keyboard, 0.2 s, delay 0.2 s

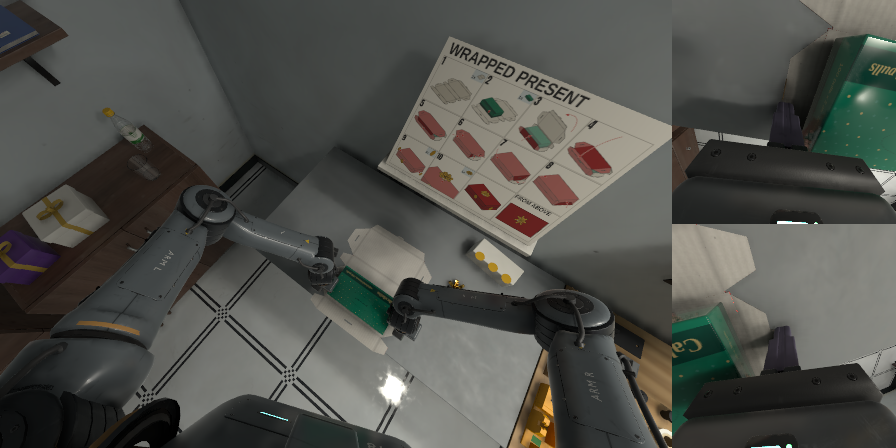R 232 876 -28, 22 96 -16, 79 -27 -55, 0. L -43 877 128, -1 100 0, 82 1 -57, 0. Base. Camera 890, 0 92 38, 100 0 0

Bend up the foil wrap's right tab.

R> r2
